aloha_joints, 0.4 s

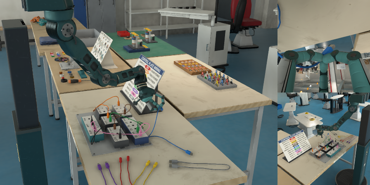R joints -20 31 59 -34 -99 -1, 617 56 954, 64 -27 -72, 71 57 41, 1, tips 0 -10 137, 5 3 134, -9 5 137. Torso joints 826. Base. Camera -182 -1478 1744, 37 85 -37, 92 -40 0
[-0.347, 0.538, 1.030, -0.597, -1.732, -0.019, 0.01, 0.000, -0.010, 0.137, 0.005, 0.003, 0.134, -0.009, 0.005, 0.137, 0.826, 0.000, 0.000, 0.000]

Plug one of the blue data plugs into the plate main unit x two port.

[-0.381, 0.556, 0.967, -0.675, -1.672, -0.618, 0.00, 0.000, -0.002, 0.131, -0.001, -0.001, 0.129, 0.001, -0.001, 0.129, 0.826, 0.000, 0.000, 0.000]
